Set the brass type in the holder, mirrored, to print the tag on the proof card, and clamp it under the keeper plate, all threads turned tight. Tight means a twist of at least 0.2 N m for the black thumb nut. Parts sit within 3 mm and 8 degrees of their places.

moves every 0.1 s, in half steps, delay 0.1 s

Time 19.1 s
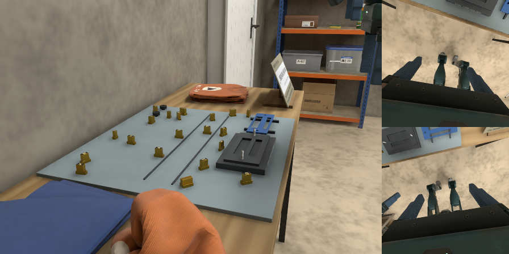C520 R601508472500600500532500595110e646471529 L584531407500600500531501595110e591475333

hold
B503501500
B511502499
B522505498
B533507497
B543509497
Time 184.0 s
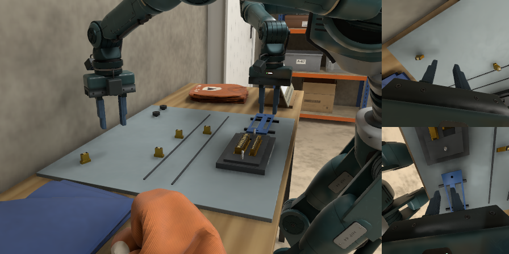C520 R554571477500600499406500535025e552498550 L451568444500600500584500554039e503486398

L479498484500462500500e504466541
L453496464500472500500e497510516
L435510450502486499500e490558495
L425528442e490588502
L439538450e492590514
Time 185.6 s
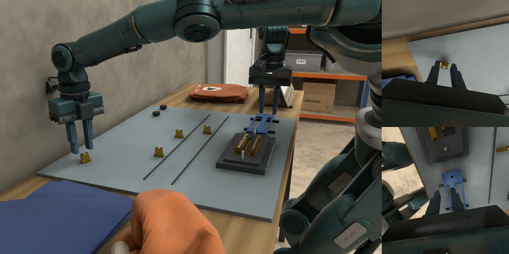C520 R554571477500600499406500535025e552498550 L435579431500600500568500573026e502501407

L500518500
L500512500
L500504500500502500500
L500502500500502500487
hold
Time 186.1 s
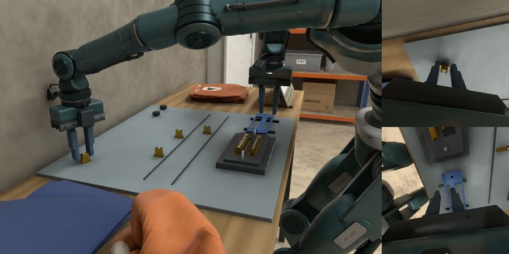C520 R554571477500600499406500535025e552498550 L435583431500600500569500572024e503505409

hold
hold
hold
L501500502500500500495
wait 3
L500478500
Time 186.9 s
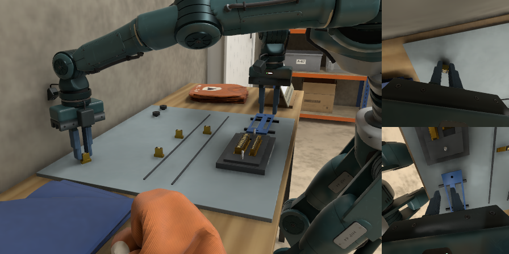C520 R554571477500600499406500535025e552498550 L435583431500600500569500572016e503505409

L502454499
L516432503501510502500
L539430507500522500500
L568448516499534498500e511430426
L589474523499542498500
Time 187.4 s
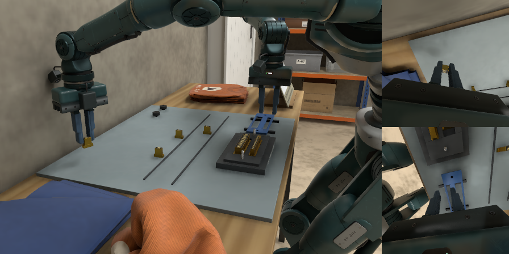C520 R554571477500600499406501535025e552498550 L439571432499600500574500567016e502492400

L607492529500550500500
L619498533500554500500
L628500534501558497500
L629500533500558496500
L631502533499558496500e510490475
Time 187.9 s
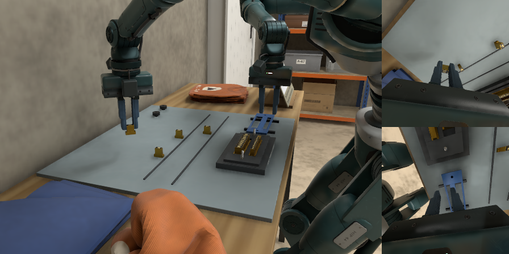C520 R554571477500600499406501535025e552498550 L466567439499600500596501529016e506480385

L632502534499560498500e506500481
L625500533500556500500
L611500529500550500500
L587500523499540498500
L561500516499530498500
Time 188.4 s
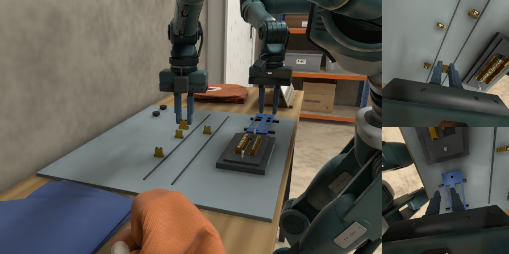C520 R554570477500600499406500535025e552498550 L497567448499600500598501479016e508478382

L535500508501516497500
L516502503501506497500
L504502500
hold
hold
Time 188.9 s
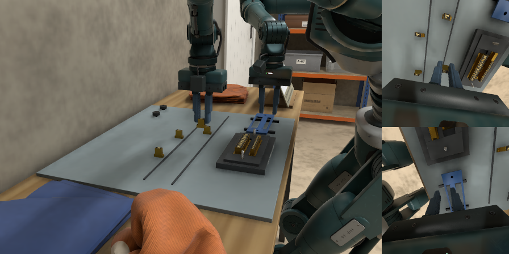C520 R554571477500600499406500535025e552498550 L506567450500600500594500465016e507478383

B501502500
B505509500
B510518500
L497500497500500500500 B513525500
B515528500
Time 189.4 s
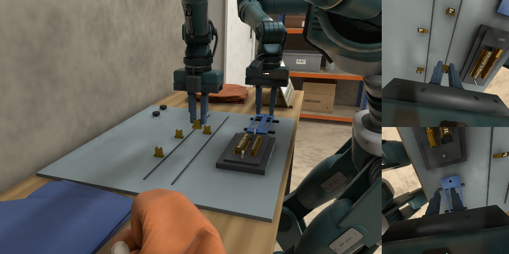C520 R550570474500600499406500535025e549498548 L502567447500600500594500466016e504478381

L500500500 B515527499
B512522499
B507513500
hold
hold
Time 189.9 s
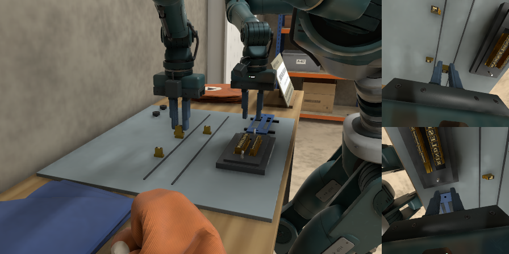C520 R540571465500600499406501535025e539498539 L493568438501600500594500465016e494478372

hold
hold
hold
hold
R488494513500526500500
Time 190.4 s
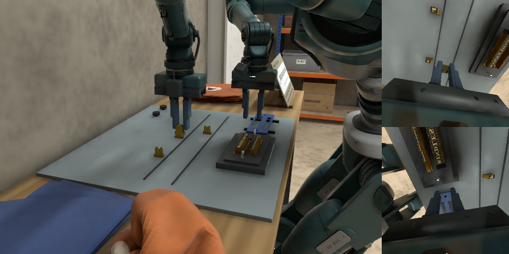C520 R541571466500600499406500535025e539498539 L493567439500600500594500465016e494478372

R474488529500554500500
R459488545500580500500
R450494555500596500517 L501500502500504500500
R444498561500606500500 L507500502500528500500
R442500562500608500500 L512500504500554500500
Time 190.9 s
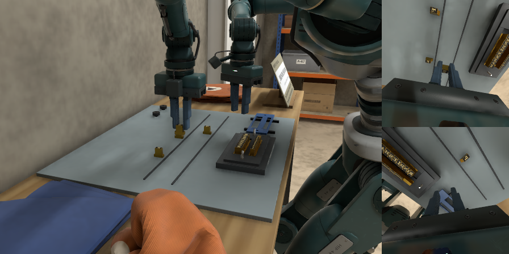C520 R532569476500600499444500583032e544497547 L493567439500600500593500463016e494478372

R442500562502608499500 L520500508500582500500
R444500561502608499500 L525500510500600500500e497498514
R444500561500608500500 L525500510501608502500e497498516
R444500561500608500500 L525500510501608502500e497498510
R444500561500608500500 L525500510500608500500e497500514
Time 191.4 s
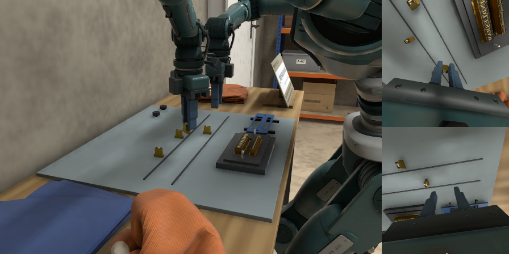C520 R517569492500600500537500593042e552499556 L499568441500600500537500407016e494478374

R444500561500608500500 L526500507500610500500e497500516
R444500561500608500500 L527500509500610500500e497498514
R444500561500606500500 L525500510500610500500e497502514
R444498561500606500500 L525500510500610500500e497500514
R445500559500604500500 L527500509502608499500e499498513
